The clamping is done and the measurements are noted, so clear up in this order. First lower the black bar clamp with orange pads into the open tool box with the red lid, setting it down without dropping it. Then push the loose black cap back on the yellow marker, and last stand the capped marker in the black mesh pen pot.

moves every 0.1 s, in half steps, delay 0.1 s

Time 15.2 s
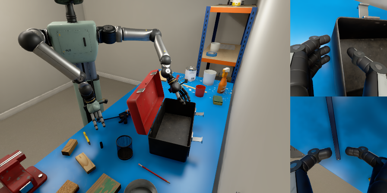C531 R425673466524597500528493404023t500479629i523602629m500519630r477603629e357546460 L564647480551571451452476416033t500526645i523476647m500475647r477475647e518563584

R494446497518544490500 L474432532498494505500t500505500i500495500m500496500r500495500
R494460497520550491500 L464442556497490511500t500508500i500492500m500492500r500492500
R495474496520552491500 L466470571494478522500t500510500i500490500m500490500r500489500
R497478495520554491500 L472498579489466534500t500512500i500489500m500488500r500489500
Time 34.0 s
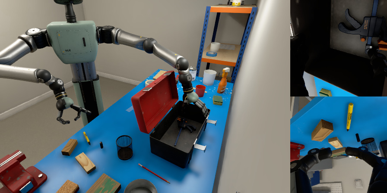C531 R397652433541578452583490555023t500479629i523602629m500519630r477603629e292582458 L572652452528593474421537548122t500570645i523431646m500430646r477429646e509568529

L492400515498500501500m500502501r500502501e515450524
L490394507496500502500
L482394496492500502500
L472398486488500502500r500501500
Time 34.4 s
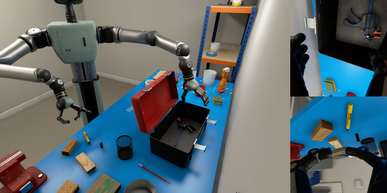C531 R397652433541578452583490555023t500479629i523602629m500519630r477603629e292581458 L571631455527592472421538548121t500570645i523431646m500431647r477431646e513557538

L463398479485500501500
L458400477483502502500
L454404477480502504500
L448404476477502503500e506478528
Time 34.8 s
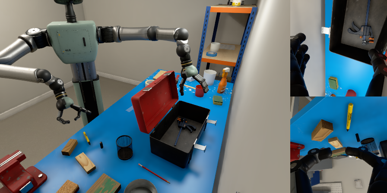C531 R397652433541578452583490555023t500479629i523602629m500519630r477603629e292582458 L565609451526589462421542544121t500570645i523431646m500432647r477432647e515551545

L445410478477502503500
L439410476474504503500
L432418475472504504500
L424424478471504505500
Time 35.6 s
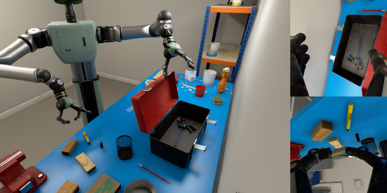C531 R397652433541578452583490555023t500479629i523602629m500519630r477603629e292581458 L536575441521567429420554527121t500570645i523431646m500432647r477432646e518550562

L388502499468504504500
L389514501471502505500
L390524503472502504500
L391532505475500504500
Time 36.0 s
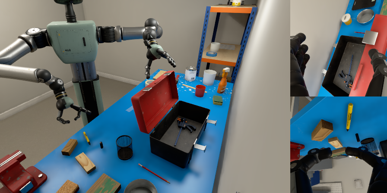C531 R397652433541578452583490555023t500479629i523602629m500519630r477603629e292581458 L513575440518549415419557516121t500570645i523431646m500432647r477432646e519555572

L395538504478498505500e500510496
L394544503480496504500
L400544500484492504500
R502500499 L402550499488490507500
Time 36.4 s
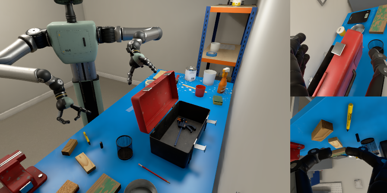C531 R397652433541578452583490555023t500479629i523602629m500519630r477603629e292582458 L490583440519534408417556504121t500570645i523431646m500432647r477432646e519558572

R519512492 L403556498490488510500
R536522487 L410562497492486511500
R549528485 L417568493498484513500
R552532483 L423576492501480518500
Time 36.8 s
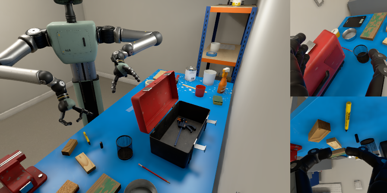C531 R400654432541578452583490555023t500479629i523602629m500519630r477603629e296583457 L472593439523529407414551494121t500570645i523431646m500432647r477432646e518565556

R549534485 L433578491505478522500
R543532488 L441580489509478525500e455594429
R527534495500500500500 L454586491511478528500e450610454
R509532500 L465574490510480527500e449606478
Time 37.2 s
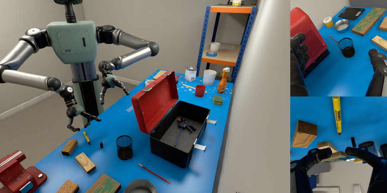C531 R412662427541578452583491555023t500479629i523602629m500519630r477603629e307588456 L455613436533538414408535480121t500570645i523431646m500432647r477432646e510580537

R499522503 L471574488513480527500
L475572488513480527500
R498498501 L480574488513480527500
L486564487512482526500
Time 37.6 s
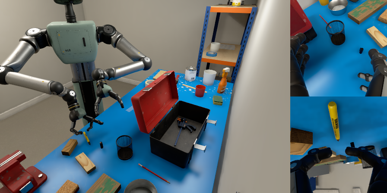C531 R414667427540578452583491555023t500479629i523602629m500519630r477603629e309590457 L449630433536553423407517468121t500570645i523431646m500432647r477432646e497604535

L491552491509486520500
L494538497506490515500
L497518499504494507500
L498504501501498502500
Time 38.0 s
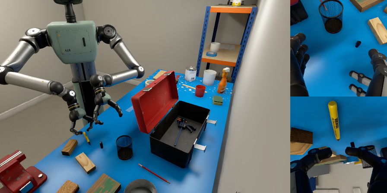C531 R414667427541578452583490555023t500479629i523602629m500519630r477603629e309590457 L448641431535564431409506460121t500570645i523431646m500432647r477432646e485620538

hold
hold
hold
Lt500501500i500495499m500499500r500494499
Lt500503500i500483494m500497500r500483494
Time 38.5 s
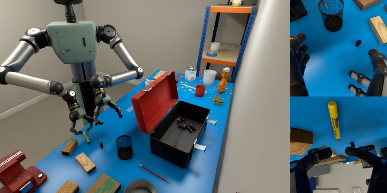C531 R414667427541578452583490555023t500479629i523602629m500519630r477603629e309590457 L448643430534565432409505458121t500570645i523431646m500432647r477431646e484621538

Lt500504500i500478491m500496500r500477491
Lt500504500i500477488m500496500r500478488
Li500484490r500484490
Li500489492r500489492
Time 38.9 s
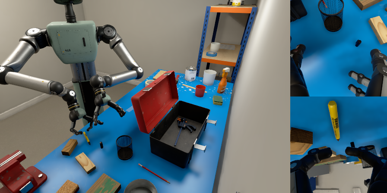C531 R414667427541578452583490555023t500479629i523602629m500519630r477603629e309590457 L448643430534565432409505458126t500574645i523410638m500427647r477410638e484621538

Li500492494r500493495
Lr500495496
R499502503 Lt500498500m500502500r500498498
R502516504 Lt500494500m500505500
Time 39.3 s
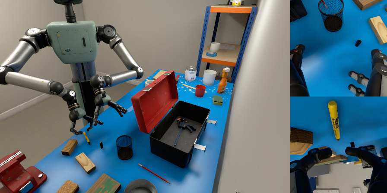C531 R414667427541578452583490555023t500479629i523602629m500519630r477603629e309590457 L448643430534565432409505458126t500576645i523398629m500426647r477398630e484621538

R505530504 Lt500491500m500508500
R503536505 Lt500490500m500510500
R499534503e506510503 Lt500489500m500510500
R499526503e507504501 Lt500491500m500511500
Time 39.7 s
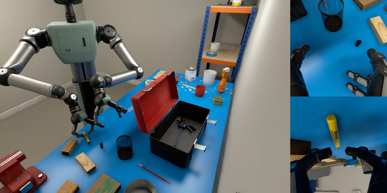C531 R414674428540578452583490555023t500479629i523602629m500519630r477603629e310593458 L448643430534565432409505458111t500566645i523397629m500437647r477398629e484621538

R501518502 Lt500493500m500511500
R501514502 Lt500495500m500511500
R499512503502500499500 Lt500494500m500511500
Lt500493500m500511496
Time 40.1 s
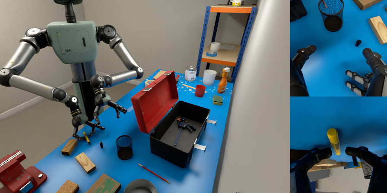C531 R415678427541578452583490555023t500479629i523602629m500519630r477603629e311594458 L448643430534565432409505458092t500558645i523397629m500448647r477398629e484621538

Lt500492499m500511491
Lt500491499m500511487
Lt500491497m500510487
Lt500491495m500510492
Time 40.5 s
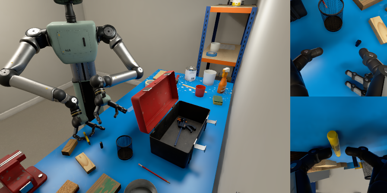C531 R415678428541578453583490555022t500479629i523602629m500519630r477603629e311594458 L448643431534565432409505458067t500549645i523397629m500465637r477398629e484621538

Lt500491491m500510496
Lt500491489m500503499
L499500503t500490488m500503499
Lt500490492m500502500
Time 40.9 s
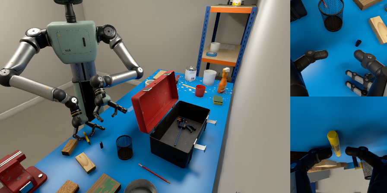C531 R415678428541578453583490555022t500479629i523602629m500519630r477603629e311594458 L448643431534565432409505458045t500537635i523397629m500474631r477398629e484621538

Lt500492496
Lt500495500m500501500
Lt500502503i500501501m500507498r500502502
Lt500497500i500501500m500501500r500499500
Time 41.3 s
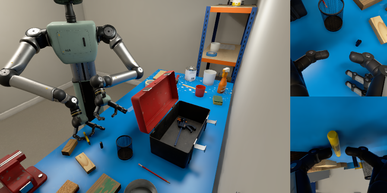C531 R415678428541578453583490555022t500479629i523602629m500519630r477603629e311594458 L448643431534565432409505458035t500528629i523397629m500475631r477398629e484621539

R498502501
R498504501t500500501 Li500499499
R499506503 Li500496496
Lt500499500i500496496m500499500
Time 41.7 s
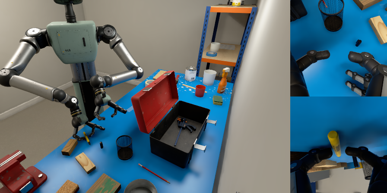C531 R415678427541578453583490555022t500480628i523603629m500519630r477603629e311594458 L448643431534565432409505458032t500526629i523401632m500477630r477398630e484621539

hold
Li500498498
hold
Li500498498
Rt500499502
R499504503
R499502503
Rt500503501m500496500 Li500497498
Rt500504500m500495500 Li500495496
Rm500495500 Li500496496
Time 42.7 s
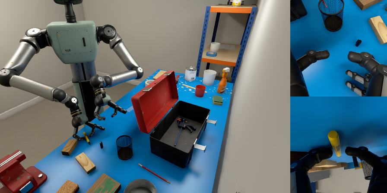C531 R415678427541578453583490555022t500480629i523603629m500519630r477603629e311594458 L448643431534565432409505458032t500526629i523402633m500476631r477398630e484621539

Rt500503500m500495500 Li500497497
Rt500503500m500495500
Rm500495500 Li500497498
Rt500503501m500495500
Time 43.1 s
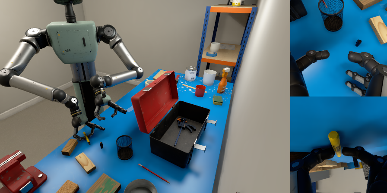C531 R415679427541578453583490555011t500484628i523603629m500513631r477603629e311594458 L448643431534565432409505458032t500526629i523401632m500476631r477398630e484621539

Rt500503501m500495500 Li500497497
Rt500500499i500499501m500498499r500499501
Rt500501498i500496504m500495496r500495504 Li500499499
Rt500503497i500494505m500493494r500494505
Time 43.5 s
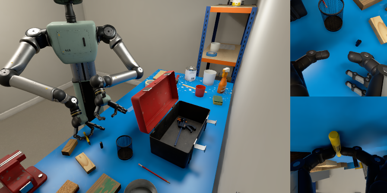C531 R415678427541578453583490555006t500486629i523603629m500510631r477603629e311594458 L448643431534565432409505458032t500526629i523398629m500476631r477398630e484621539

Ri500494505r500494505
Rt500505498i500494505m500493496r500494505
Ri500494505m500493497r500494505
Rr500493505
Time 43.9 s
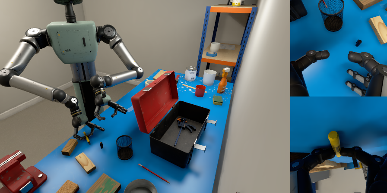C531 R415679428541578453583489555006t500485628i523601630m500509630r477597634e311594458 L448643431534565432409505458032t500526629i523397629m500476631r477398630e484621539

Ri500494505r500493504
Ri500494505m500492496r500496503
R498494501t500507497m500489494r500495503
R496486502r500495503
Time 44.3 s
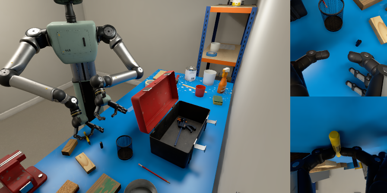C531 R415679428541578453583489555006t500486628i523600631m500509630r477588640e311594458 L448643431534565432409505458032t500526629i523397629m500476631r477398630e484621539

R495468503495498498500t500508496i500494505m500488493r500498501
R495450507490496494500i500494505r500498501
R491444512483492489500t500505498i500493505m500491496r500498501
R484446518476488486500t500503498m500494497
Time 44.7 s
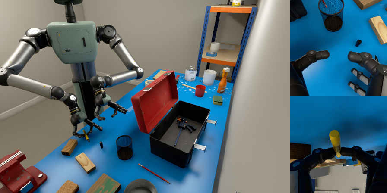C531 R414673428543576451582489556006t500486628i523594636m500509631r477585642e308592458 L448643430534565432409505458032t500526629i523397629m500476631r477398630e484621539

R475454513474484482500t500504498m500493496
R471456505475482479500t500505497i500498501m500492495r500498501
R465450490476480477500t500506497i500498501m500491495e435470510
R463444474479476477500i500498501m500490494
